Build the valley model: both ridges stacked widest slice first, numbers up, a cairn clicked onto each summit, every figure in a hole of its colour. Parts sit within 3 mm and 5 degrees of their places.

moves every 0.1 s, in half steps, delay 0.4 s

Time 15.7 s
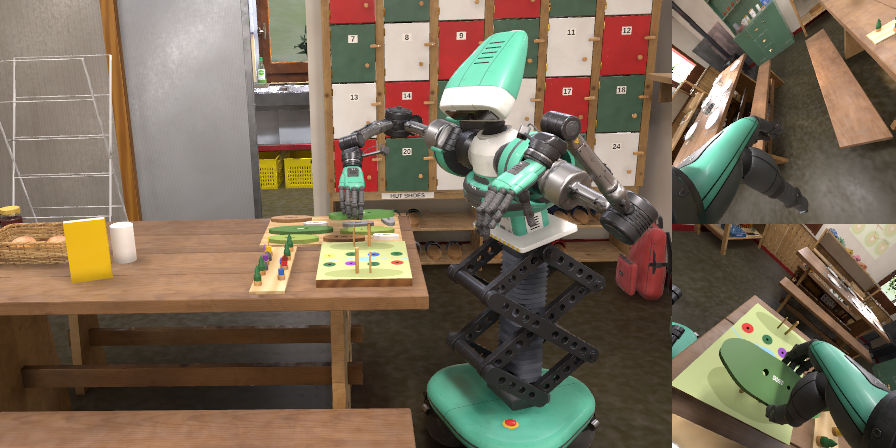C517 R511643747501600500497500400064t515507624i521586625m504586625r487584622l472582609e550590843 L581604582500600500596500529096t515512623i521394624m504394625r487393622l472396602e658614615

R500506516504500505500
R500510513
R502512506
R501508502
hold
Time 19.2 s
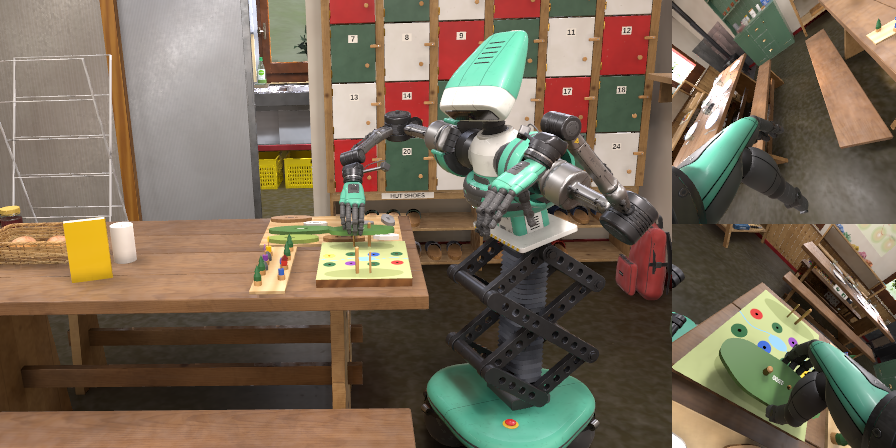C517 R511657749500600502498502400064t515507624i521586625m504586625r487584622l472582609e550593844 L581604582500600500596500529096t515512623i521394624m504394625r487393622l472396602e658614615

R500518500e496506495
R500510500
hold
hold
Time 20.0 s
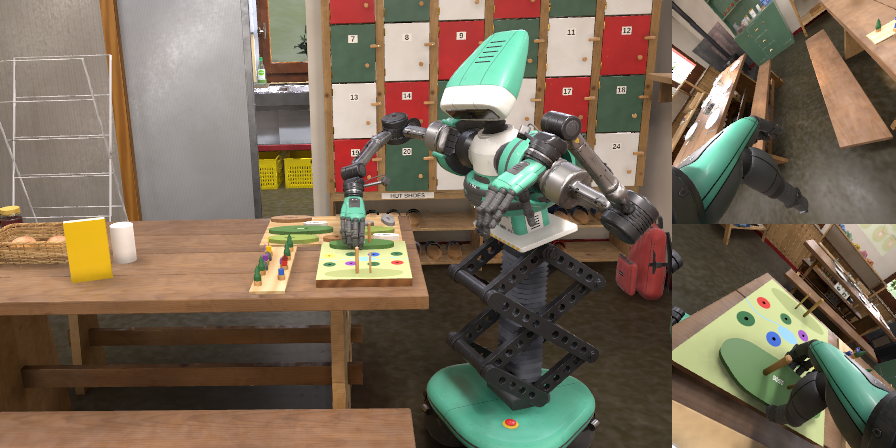C517 R511668749499600501498501400064t515507624i521586625m504586625r487584622l472582609e548595843 L581604582500600500596500529096t515512623i521394624m504394625r487393622l472396602e658613615

Rt500499500i500501500m500501500r500501500l500502500
Rt500499500i500502500m500502500r500502500l500503500
Rt500498500i500502500m500502500r500503500l500503500
Rt500494500i500505500m500505500r500507500l500506500
Rt500494500i500506500m500506500r500508500l501509499
Rt500496500i500503500
Rt500499500i500501500l500505498
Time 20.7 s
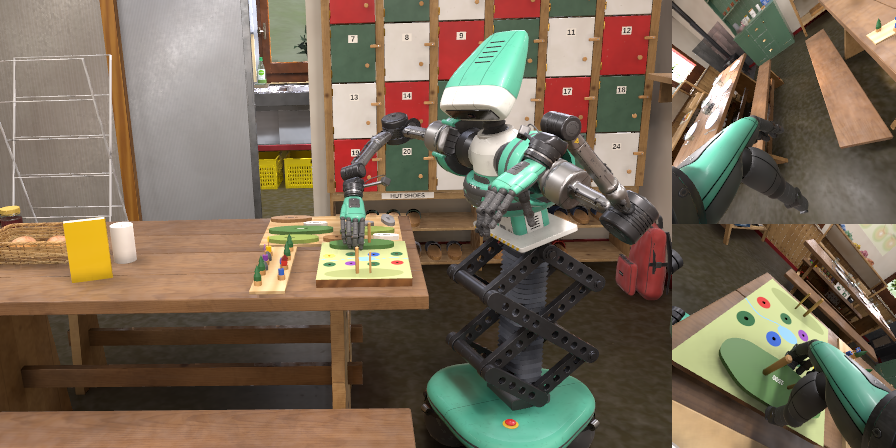C517 R511668749499600501498501400069t515504624i521589625m504588625r487587622l472585609e548595843 L581604582500600500596500529096t515512623i521394624m504394625r487393622l472396602e658614615

R500496500
R500480500
R501458502
R498430504500504500500
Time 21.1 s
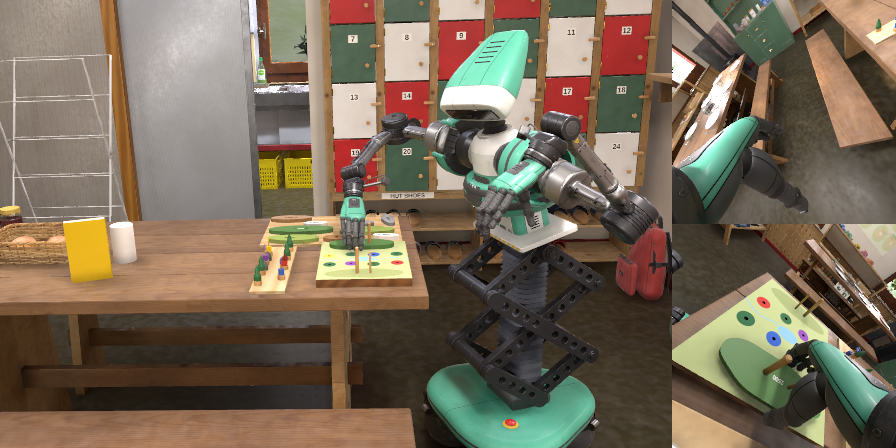C517 R511668749499600501498501400080t515499624i521594625m504594625r487594622l473592608e548595843 L581604582500600500596500529096t515512623i521394624m504394625r487393622l472396602e658613615

R495410507500512500500
R487418516500528500500
R479438525500542500500
R475462529499550498500
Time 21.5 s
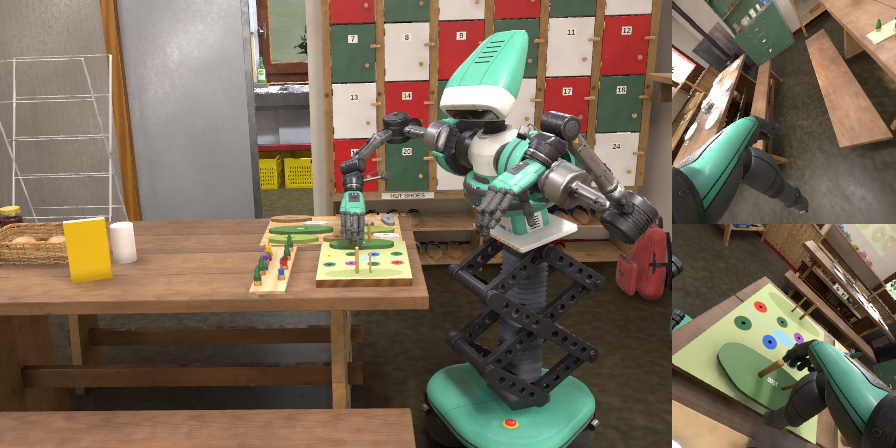C517 R511659750499600501497501400080t515499624i521594625m504594625r487594622l472595607e550594844 L581604582500600500596500529096t515512623i521394624m504394625r487393622l472396602e658614615

R473480530499554498500
R472490532500556500500
R472492532500556500500
R472494532500556500500
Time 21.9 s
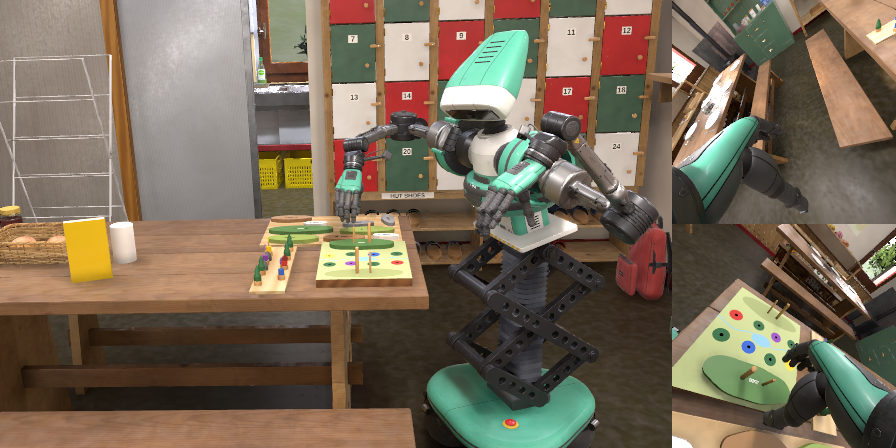C517 R507645754499600501469500405080t515499624i521594625m504594625r487594622l472595607e556594849 L581604582500600500596500529096t515512623i521394624m504394625r487393622l472396602e658613615

R472496532500556500500
R472496532500554500500
R472496532500554500500
R472498532500556500500
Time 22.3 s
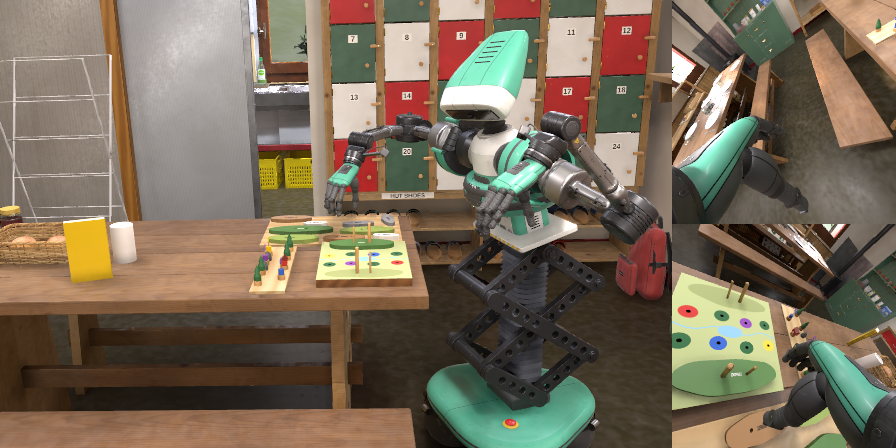C517 R501644760499600501437500423080t515499624i521594625m504594625r487594622l472595607e560596851 L581604582500600500596500529096t515512623i521394624m504394625r487393622l472396602e658614615

R473500530501556502500
R473500530501556502500e483484489 Le502500499
R472500532500556500500
R470498533500556500500
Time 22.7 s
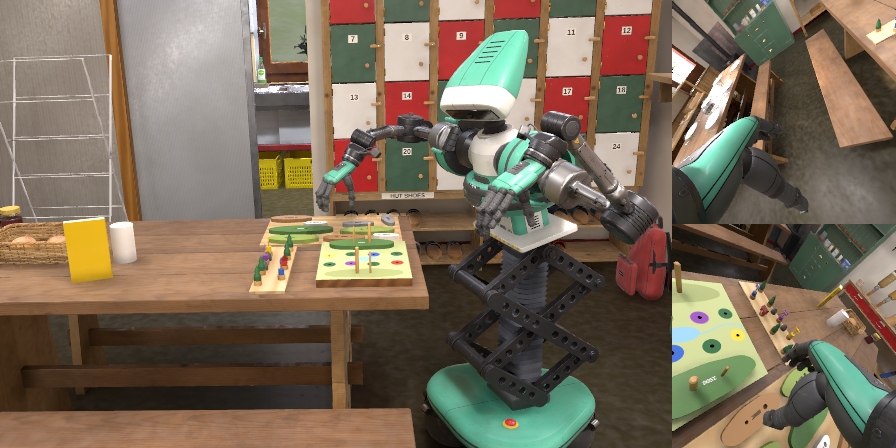C517 R494643768500600501409500460080t515499624i521594625m504594625r487594622l472595607e561597851 L581604582500600500596500529096t515512623i521394624m504394625r487393622l472396602e658614615

R472502532502556499500
R473502530502556499500
R472502532500556500500
R472502532500556500500
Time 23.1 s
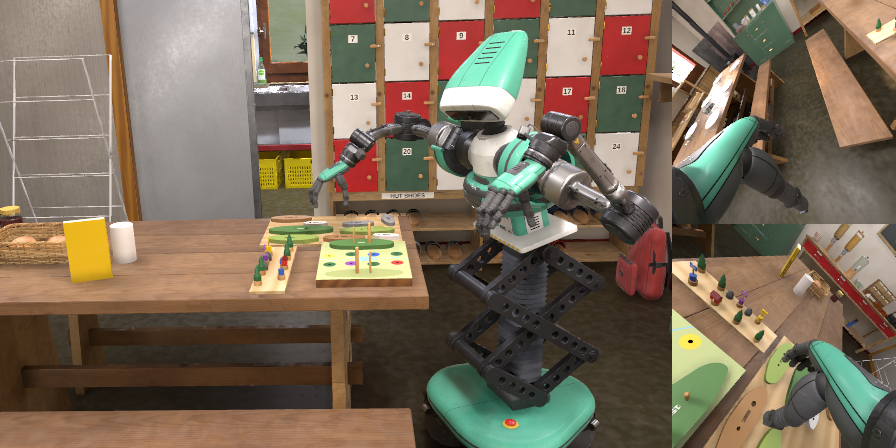C517 R488643775499600501400499500080t515499624i521594625m504594625r487594622l472595607e557594849 L581604582500600500596500529096t515512623i521394624m504394625r487393622l472396602e658613615

R472504532500556500500e470480473
R472506532500556500500e469476469
R472508532500554500500
R472512532502554499500
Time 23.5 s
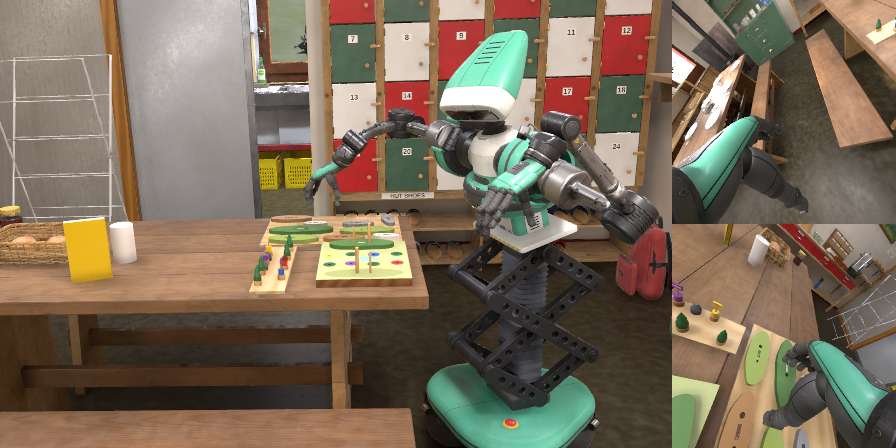C517 R482643782500600501409499541080t515499624i521594625m504594625r487594622l472595607e550590844 L581604582500600500596500529096t515512623i521394624m504394625r487393622l472396602e658613615

R470516530500556500500
R470520530500556500500
R472524532500556500500
R472532532501556502500e468502462
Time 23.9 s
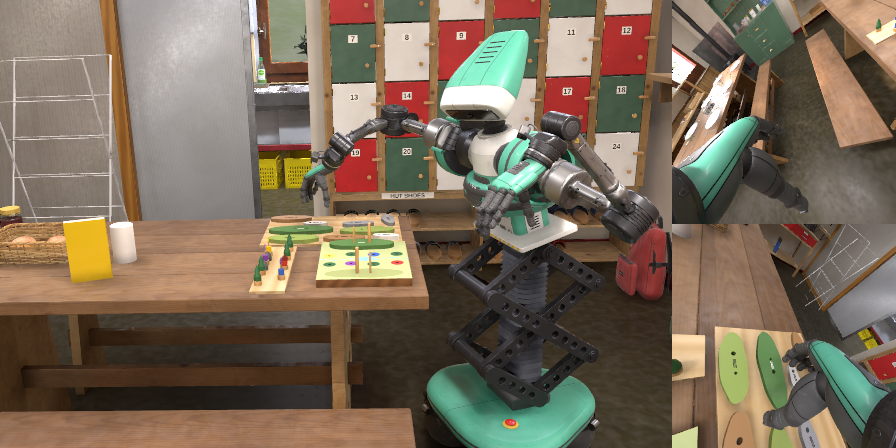C517 R476645789500600501433499575080t515499624i521594625m504594625r487594622l472595607e544587838 L581604582500600500596500529096t515512623i521394624m504394625r487393622l472396602e658613616

R472540532501554502500e468504459
R472544529500550500500
R477546525500544500500
R486544517500530500500
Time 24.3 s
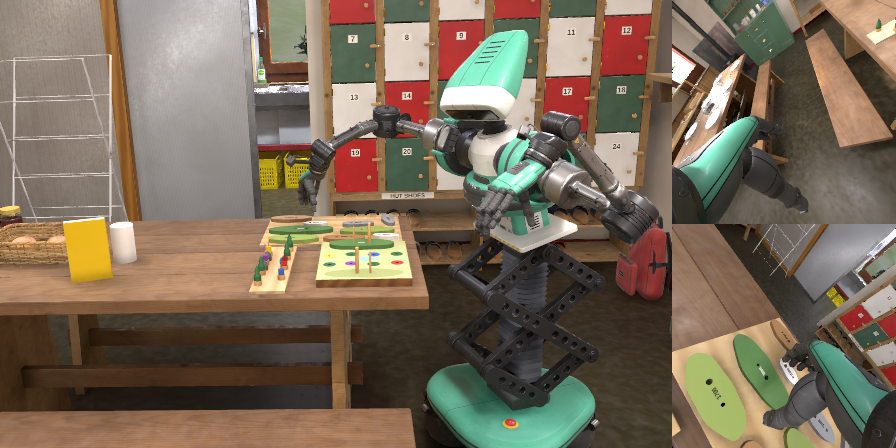C517 R470651796500600501470499595080t515499624i521594625m504594625r487594622l472595607e537587830 L581604582500600500596500529096t515512623i521394624m504394625r487393622l472396602e658613615

R492536509500514500500
R497520503
R501506502501502502500
hold
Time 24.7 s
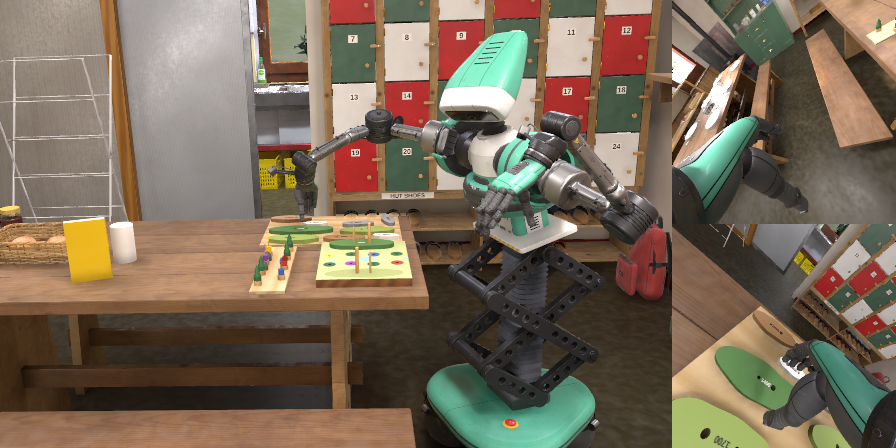C517 R465661801500600502501498600080t515499624i521594625m504594625r487594622l472595607e531591823 L581604582500600500596500529096t515512623i521394624m504394625r487393622l472396602e658614615

hold
hold
hold
hold
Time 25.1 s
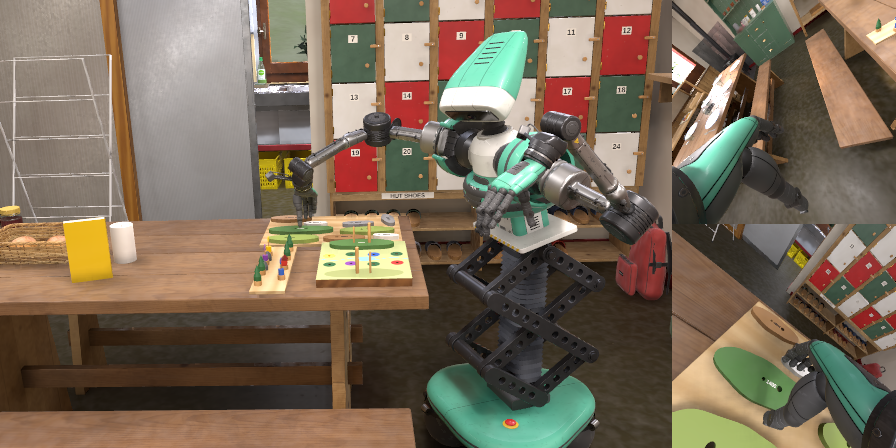C517 R465663801500600502504498600080t515499624i521594625m504594625r487594622l472595607e531592822 L581604582500600500596500529096t515512623i521394624m504394625r487393622l472396602e658614615

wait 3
R499498498
hold
R502500499
hold
hold
R502510499499500498500
R500522497497500497500
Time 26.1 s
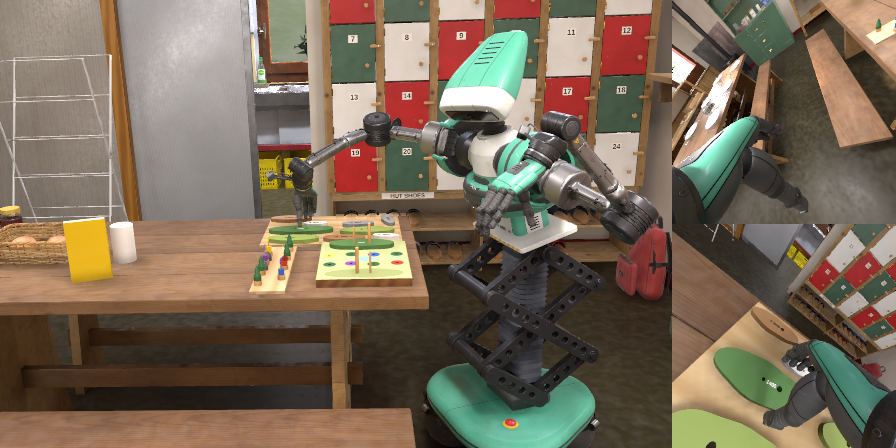C517 R465663801500600502504498600080t515499624i521594625m504594625r487594622l472595607e531592822 L581604582500600500596500529096t515512623i521394624m504394625r487393622l472396602e658614615

R500526497497500497500
R502526499
R502522499
R500518500
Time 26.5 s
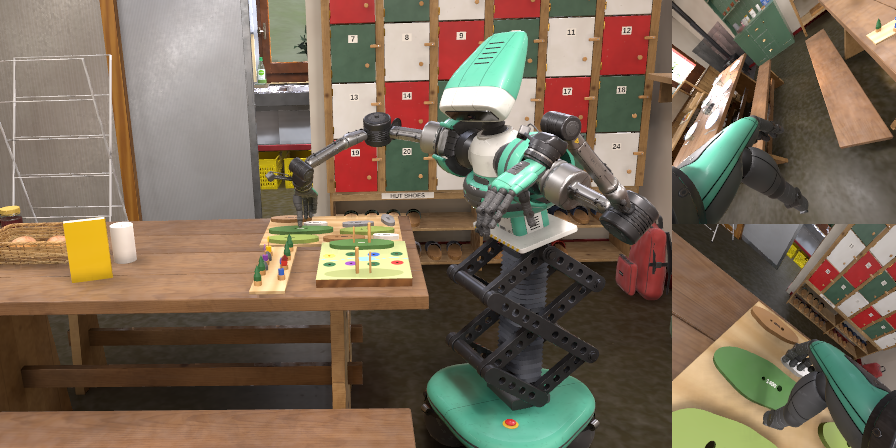C517 R465665801501600501504499600080t515499624i521594625m504594625r487594622l472595607e530593821 L581604582500600500596500529096t515512623i521394624m504394625r487393622l472396602e658614615

R500510500
hold
hold
hold
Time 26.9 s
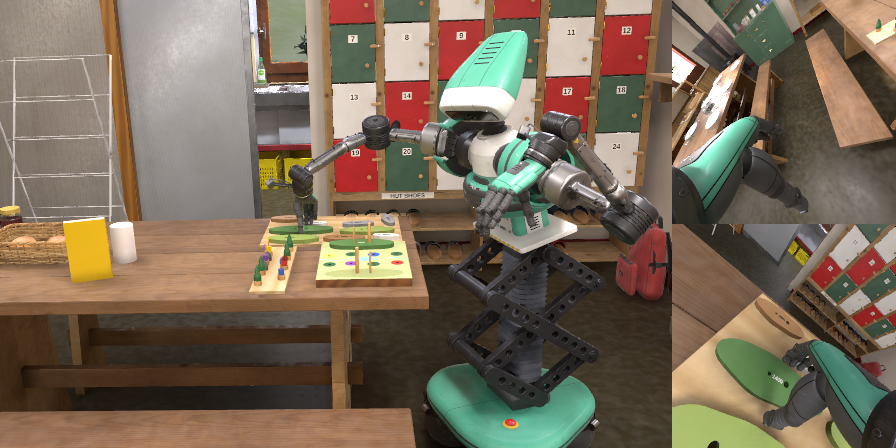C517 R465670801502600501504499600080t515499624i521594625m504594625r487594622l472595607e530595821 L581604582500600500596500529096t515512623i521394624m504394625r487393622l472396602e658614615

Rt500506500i500494500m500495500r500495500l500495502
Rt500512500i500488500m500489500r500489500
Rt500505501i500498501m500499500r500495500l500497501
Rt501515501i500495501m501500500
Rt502530497i500487500m500497499
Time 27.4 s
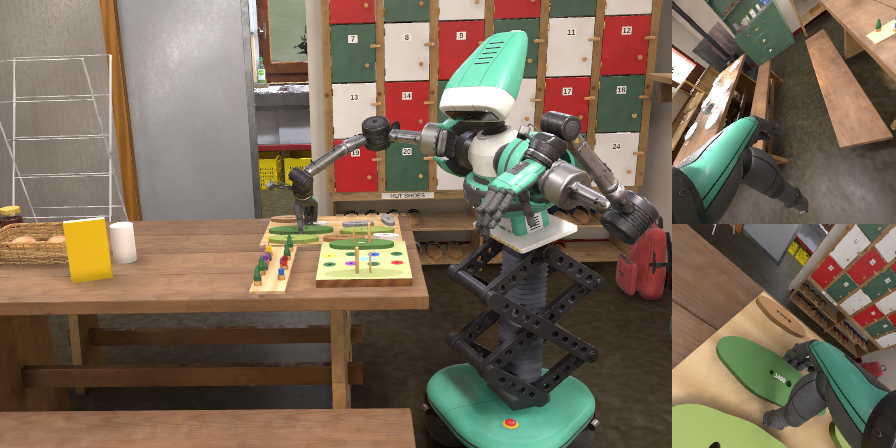C517 R465671801502600501504499600078t515500624i521593625m504593625r487593622l472594608e530595821 L581604582500600500596500529096t515512623i521394624m504394625r487393622l472396602e658614615

Rt503540492i500480499m500492499
R502490499t502536492i499477498m500492499e503488500
R502470496500496500500t503538489i499471496m500485498r500494500l500497500
R507450484500486500500t503538489i499469496m500484498r501493500l500496500
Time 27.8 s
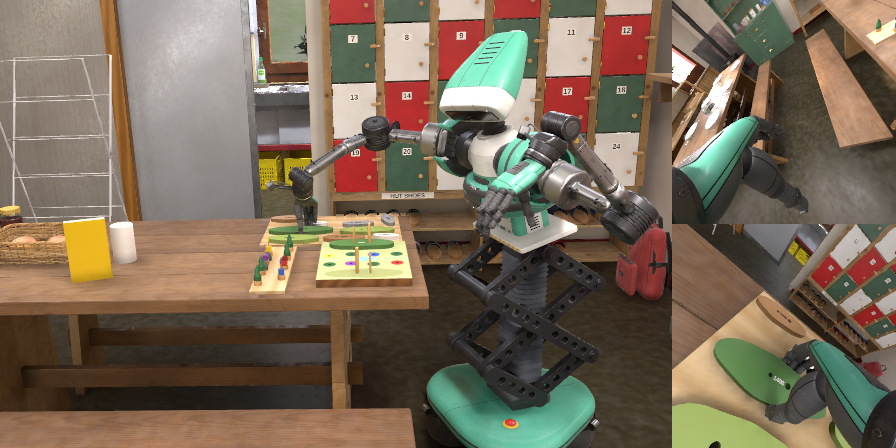C517 R465671801502600500504499600065t515509625i521589626m504589625r487588622l473588609e530595821 L581604582500600500596500529096t515512623i521394624m504394625r487393622l472396602e658614615

R518442462500470500500i500470496l499497499
R525440445500454500500t502537491i500474497m501488499
R528446437500446500500t501532494i500480499m501491499
R528454434500444500500t500524496i500484499m500493499r500498500e513472513
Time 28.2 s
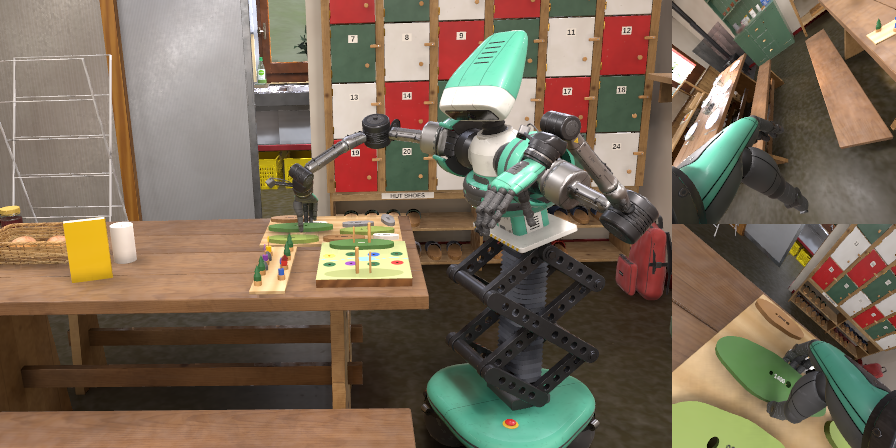C517 R465667800502600500502500600062t515512625i521590626m504588625r487587622l473585610e530593821 L581604582500600500596500529096t515512623i521394624m504394625r487393622l472396602e658613615

R530460433500444500500t499518498i500487500m500495500
R530466433500444500500t499514499i500490500m500496500r500499500
R530470433497444500500t499513499
R529472432497444500500t501519498i499487499m500495499
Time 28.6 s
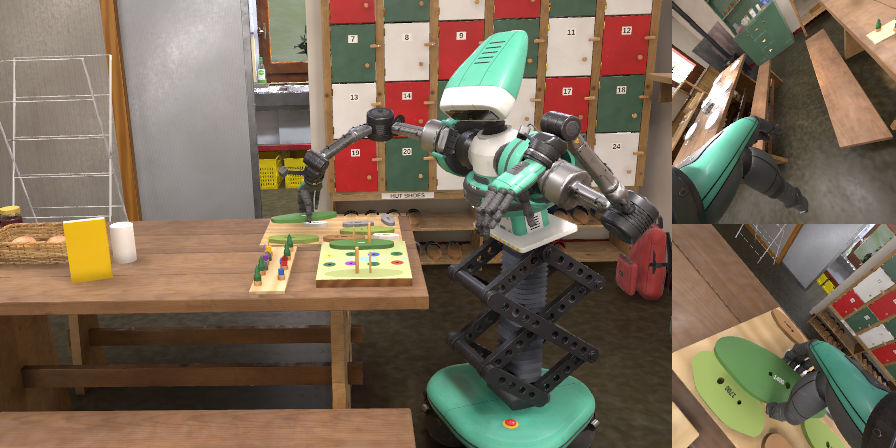C517 R471654786501600501463500593063t516510625i521589625m504587625r488586622l472584609e534587825 L581604582500600500596500529096t515512623i521394624m504394625r487393622l472396602e658613615

R529476432500444500500t502530495i499481499m500492499r500498500
R530482433500444500500t503538492i499477498m500490499r500496500e504486499
R530484433500444500500
R530486433498444501500i500476498m500489499l500498500
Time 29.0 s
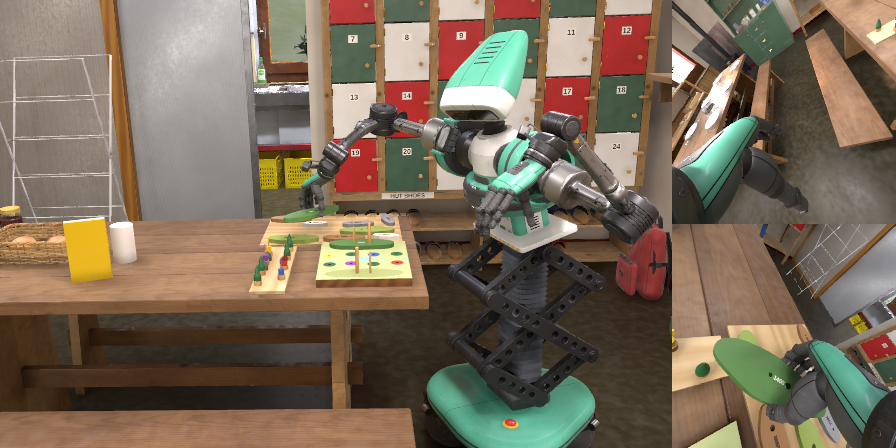C517 R476648773501600500432500573064t515509625i521588625m504587625r488586622l472584609e535585827 L581604582500600500596500529096t515512623i521394624m504394625r487393622l472396602e658613615

R529488432497446500500t502535493i500477498
R530490433499446498500t502532494i500479498m501490499r500497499
R530492433500444500500t502529495i499482499m501492499e498494494
R528494434498444501500t502526496i499483499r500498500e498492491
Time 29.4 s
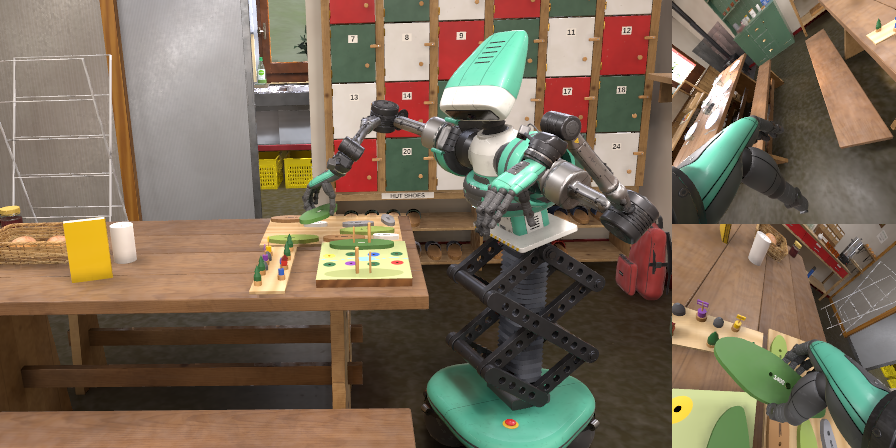C517 R483644757500600501406500534062t515510625i521588625m504586625r487585622l472583609e536582827 L581604582500600500596500529096t515512623i521394624m504394625r487393622l472396602e658613616

R530494433499444498500t501524496m500493499
R529496432499444498500t501523497i500484499
R527496433497444500500
R528498434497444500500t501524497
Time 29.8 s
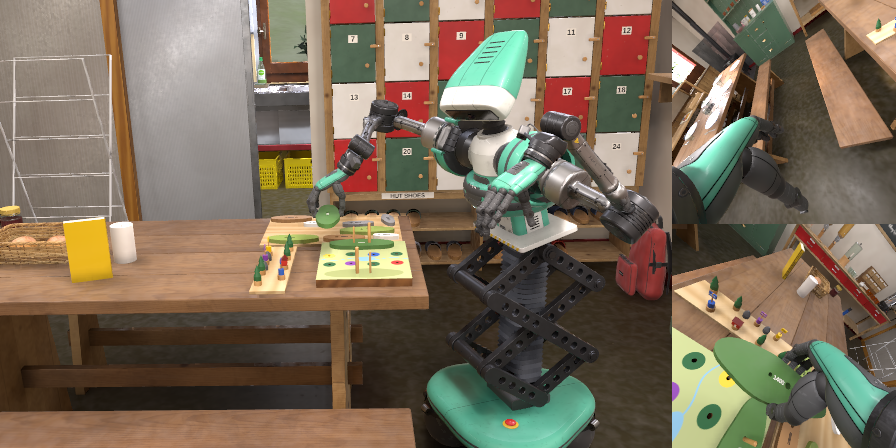C517 R489642742500600501400500493063t515509625i521588625m504586625r487585621l472582609e535581826 L581604582500600500596500529096t515512623i521394624m504394625r487393622l472396602e658613615

R528496434500444500500t501525496e488494476
R527498433500444500500t501527496i499483499e486494470
R529498432499446498500t501529496i499482499m500492499e483500467
R529500432499446498500t501529495e480506464
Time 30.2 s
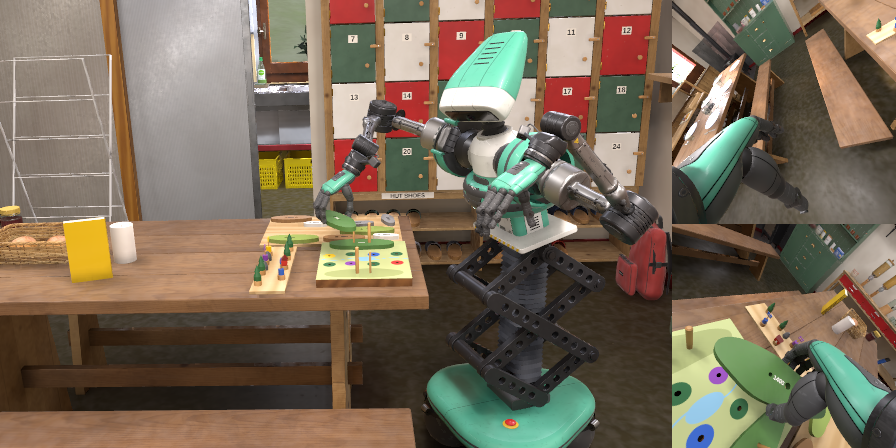C517 R495642729500600501410501457063t515509624i521588625m504586625r487585622l472582609e534581823 L581604582500600500596500529096t515512623i521394624m504394625r487393622l472396602e658614615

R527498433497444500500i500481499e482506463
R527498433497444500500e481510459
R527498433499444498500e479514450
R527500436499448498500t501528496i500482499e479518444
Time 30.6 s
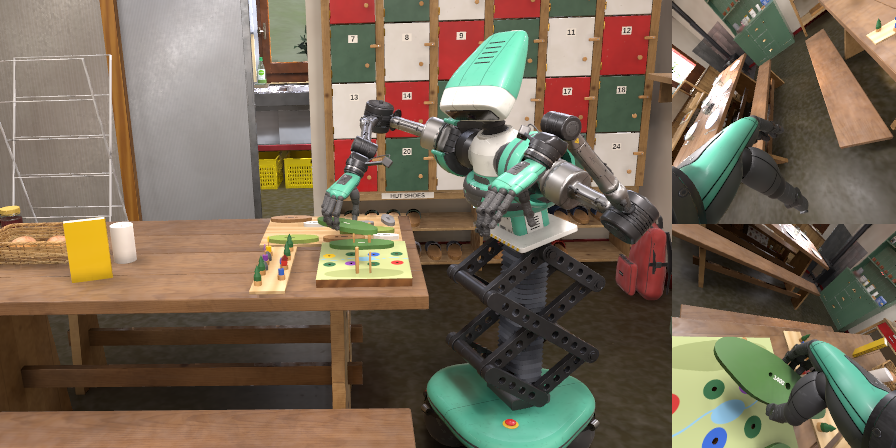C517 R502642712500600502439502421063t515509624i521588625m504586625r487585622l472582609e529581814 L581604582500600500596500529096t515512623i521394624m504394625r487393622l472396602e658613615

R524500438499452498500
R518504453500462500500t501526496m501493499
R512518474500476500500i499483499
R505518488498490501500t501525496
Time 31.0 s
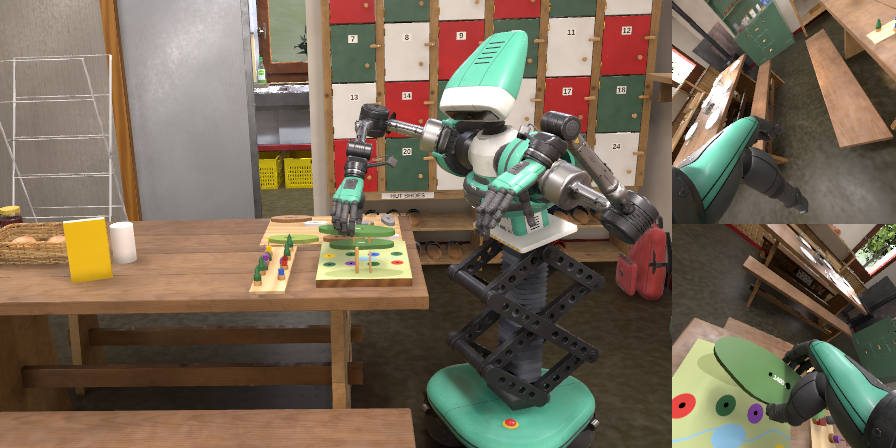C517 R508642698500600502477502403063t515509624i521588625m504586625r487585622l472582609e525584804 L581604582500600500596500529096t515512623i521394624m504394625r487393622l472396602e658614615

hold
hold
R501498502499500498500
hold
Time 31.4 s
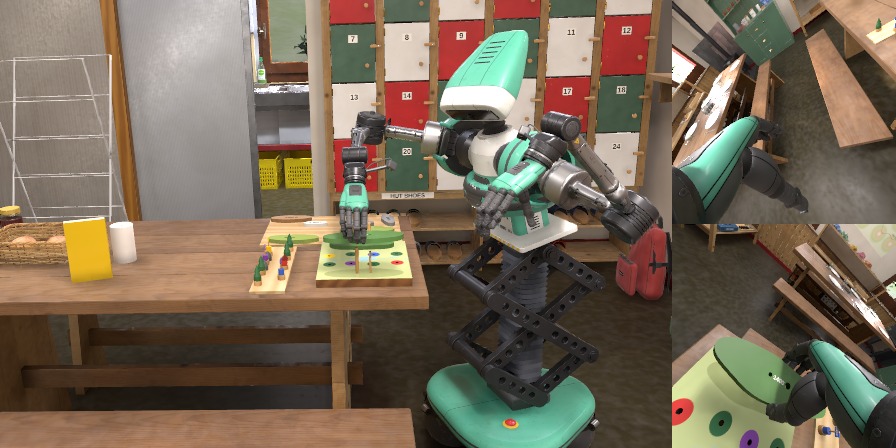C517 R510644691500600502496502400063t515509624i521588625m505586625r487585622l472582609e523587797 L581604582500600500596500529096t515512623i521394624m504394625r487393622l472396602e658613616

R498498501500500500500
hold
hold
hold
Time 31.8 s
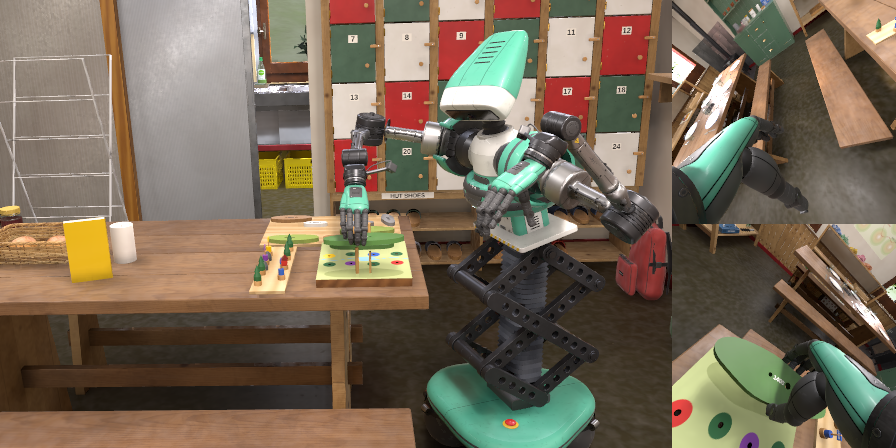C517 R511645691500600501496501400063t515509624i521588625m505586625r487585622l472582609e523588797 L581604582500600500596500529096t515512623i521394624m504394625r487393622l472396602e658613616

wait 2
R500500500
R501504502
R501506502
R501508502500500503500
R501510502
R501510502
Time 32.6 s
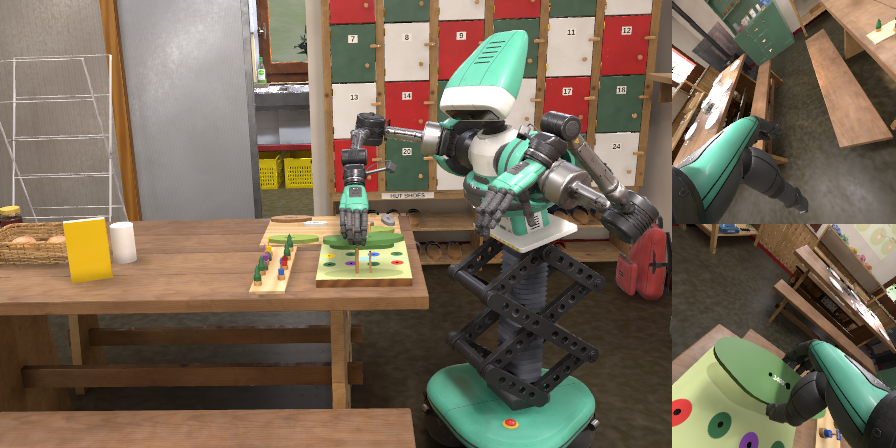C517 R510645691500600501496501400063t515509624i521588625m505586625r487585622l472582609e523588797 L581604582500600500596500529096t515512623i521394624m504394625r487393622l472396602e658613616

R500510503
R498510501
R500510500
R500508500
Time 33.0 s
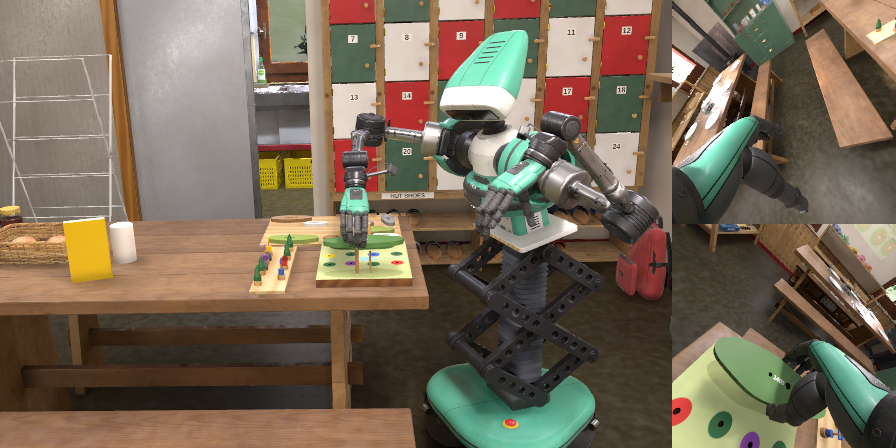C517 R510647691499600501496501400063t515509624i521588625m505586625r487585622l472582609e523588797 L581604582500600500596500529096t515512623i521394624m504394625r487393622l472396602e658613616

R500508500
R500510500
R501510502
R501508502
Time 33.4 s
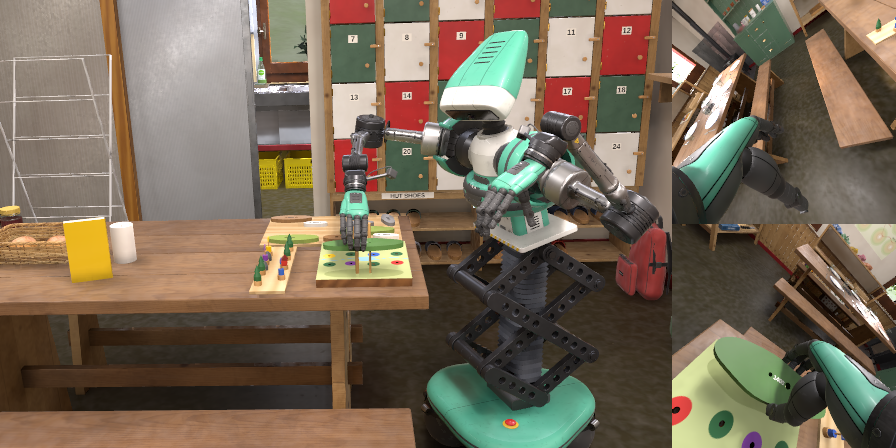C517 R510650691499600501496501400063t515509624i521588625m505586625r487585622l472582609e523590797 L581604582500600500596500529096t515512623i521394624m504394625r487393622l472396602e658613616

R500508500e500496497
R500508500
R500504500
hold
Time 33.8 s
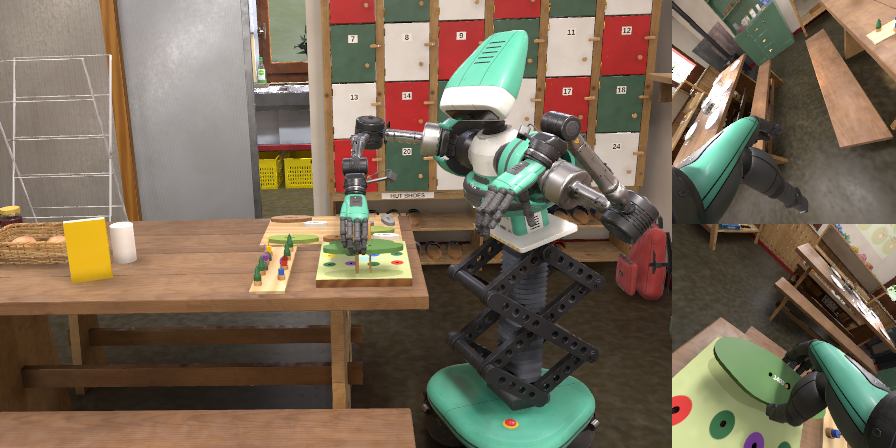C517 R510652691499600501496501400063t515509624i521588625m505586625r487585622l472582609e522591797 L581604582500600500596500529096t515512623i521394624m504394625r487393622l472396602e658613616

hold
R500512500
R500528500
R500540500
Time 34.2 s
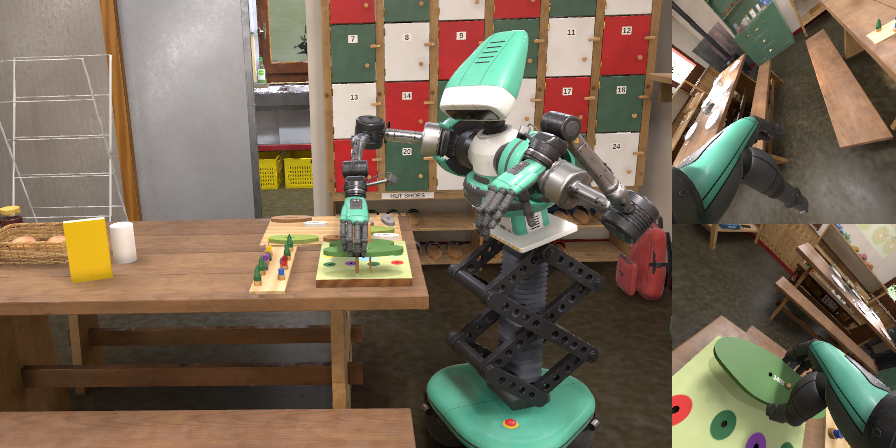C517 R510653691499600501497501400063t515509624i521588625m505586625r487585622l472582609e522590797 L581604582500600500596500529096t515512623i521394624m504394625r487393622l472396602e658613616

R500544500
R500542500
R500536500
R500528500
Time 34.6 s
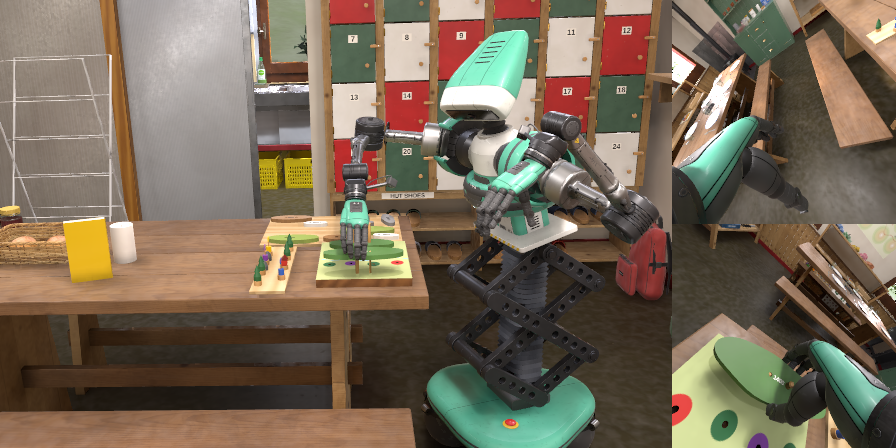C517 R510658691499600501497501400063t515509624i521588625m505586625r487585622l472582609e522593796 L581604582500600500596500529096t515512623i521394624m504394625r487393622l472396602e658613616

R500518500e499502496
R500508500
hold
hold
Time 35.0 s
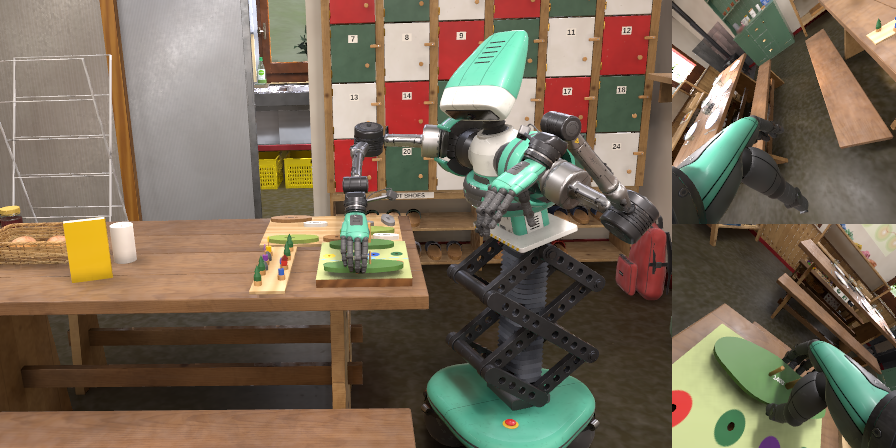C517 R510666691499600502497501400063t515509624i521588625m505586625r487585622l472582609e522597795 L581604582500600500596500529096t515512623i521394624m504394625r487393622l472396602e658613616

Rt500513499i500492500m500497499r500499500
Rt500499500i500499500m500499500r500499500
Ri500501500m500501500r500501500l500501500
Rt500499500i500502500m500502500r500502500l500502500
R501500502t500499500i500502500m500503500r500503500l500503500
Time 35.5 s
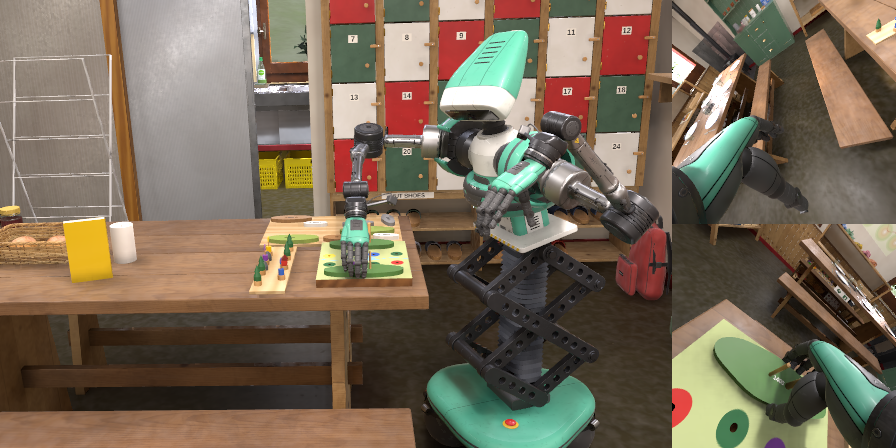C517 R510668691499600501497501400064t515508624i521588625m504586625r487585622l472582609e522597795 L581604582500600500596500529096t515512623i521394624m504394625r487393622l472396602e658613615

Rt500498500i500503500m500503500r500504500l500504500
Rt500492500i500506500m500506500r500506500l501507500
Rt500494500i500505500m500504500r500505500l501507499
Ri500501500
Rt499500500i500498500l500503499
R500488500
R500468500t500501500
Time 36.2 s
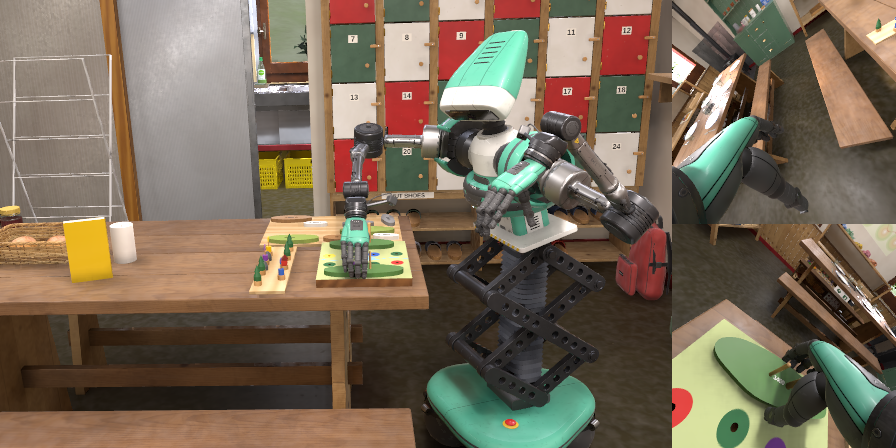C517 R510668691499600501497501400076t516502624i521594625m504592625r487591622l472590609e522597795 L581604582500600500596500529096t515512623i521394624m504394625r487393622l472396602e658613615

R501440504
R502414512e506464516
R503400529e511456535
R505404559e519464563
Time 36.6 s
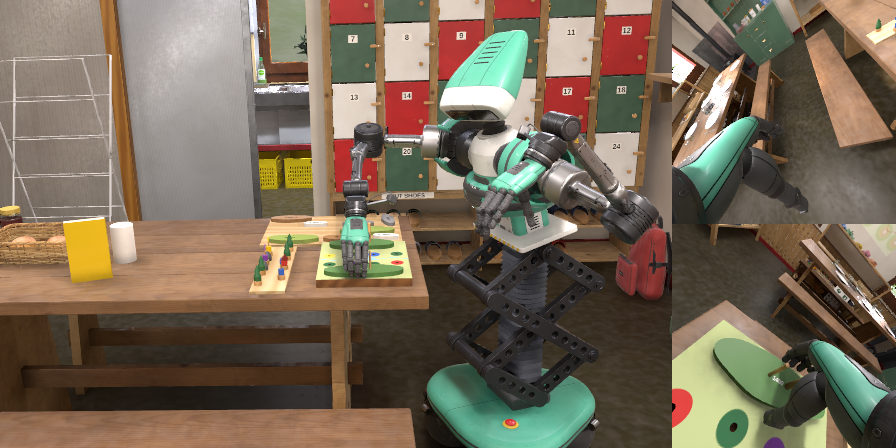C517 R510665691499600501497501400078t515500624i521593625m504593625r487593622l472594607e522596796 L581604582500600500596500529096t515512623i521394624m504394625r487393622l472396602e658613615

R508424590e528478586
R509446613e540490607
R509468629e552506615
R510482633e564518616
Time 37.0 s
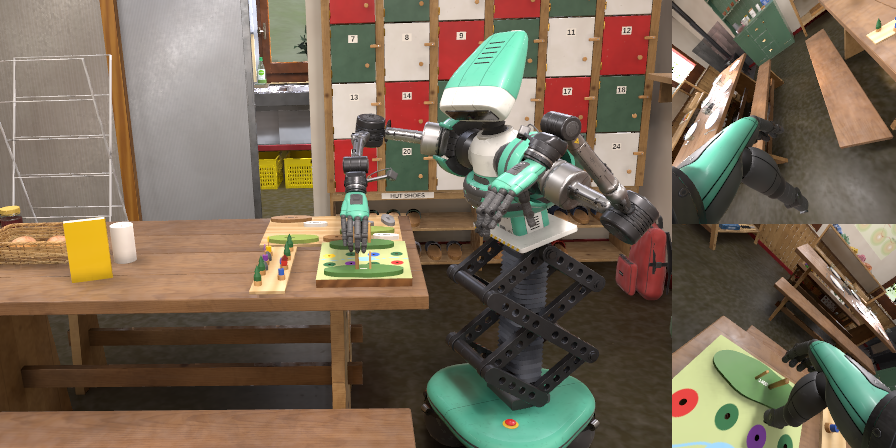C517 R511646698498600501496501400077t515501624i521593625m504593625r487593622l472594607e524588804 L581604582500600500596500529096t515512623i521394624m504394625r487393622l472396602e658613615

R510490633e574526610
R510498633e582530598
R508500634
R509506636
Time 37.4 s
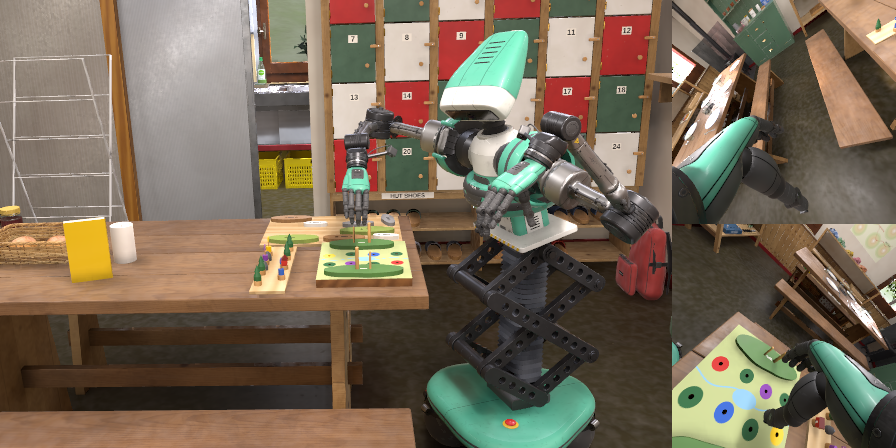C517 R513637724498600500496500400077t515501624i521593625m504593625r487593622l472594607e535588828 L581604582500600500596500529096t515512623i521394624m504394625r487393622l472396602e658613615

R509516636
R508524631
R507538627e600536539
R508556621e591534528
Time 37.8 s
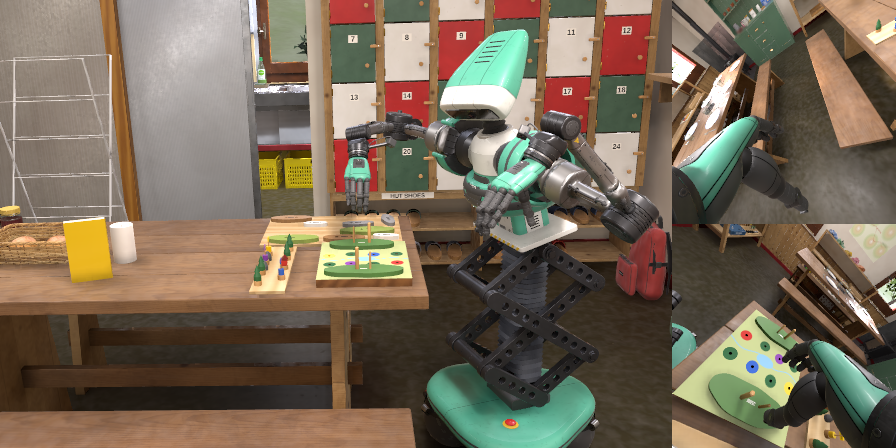C517 R515637749498600500496500400077t515501624i521593625m504593625r487593622l472594607e550593844 L581604582500600500596500529096t515512623i521394624m504394625r487393622l472396602e658613616

R506574610e578528518
R505588593e561516511
R504584567e539508506
R504564539502500499500e515504503
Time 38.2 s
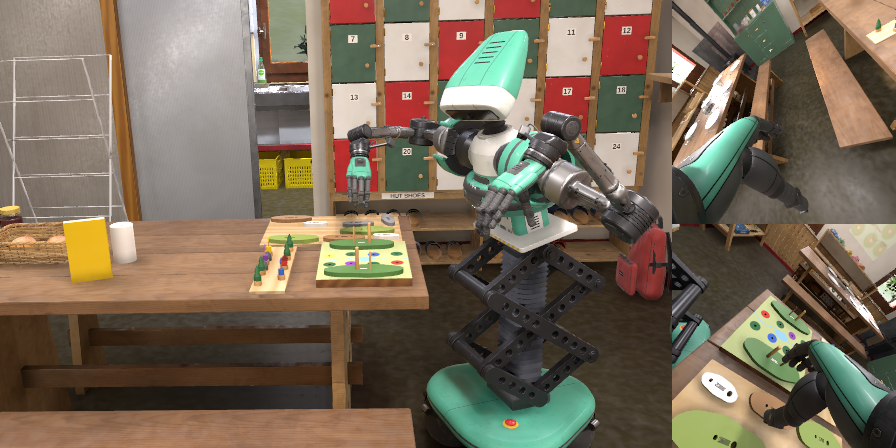C517 R517643776499600501496501400077t515501624i521593625m504593625r487593622l472594607e572601856 L581604582500600500596500529096t515512623i521394624m504394625r487393622l472396602e658613616

R501538517e506502500
R501516504
hold
hold
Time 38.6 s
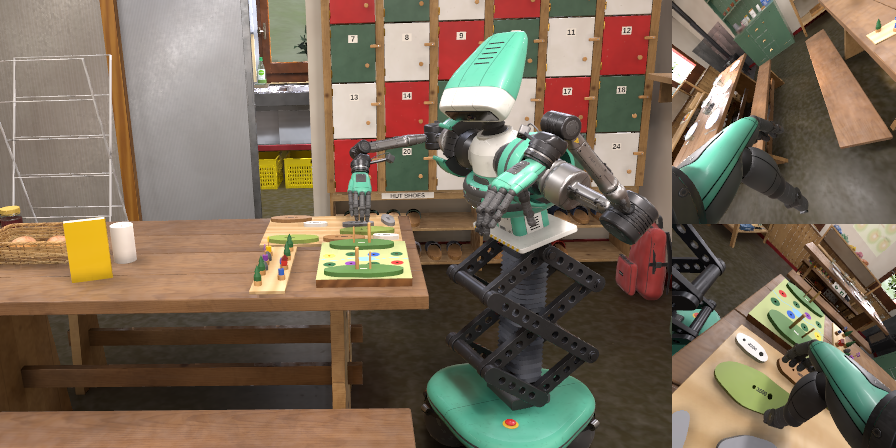C517 R518661794500600501497501400077t515501624i521593625m504593625r487593622l472594607e587606859 L581604582500600500596500529096t515512623i521394624m504394625r487393622l472396602e658613615

hold
hold
hold
hold
R500512500
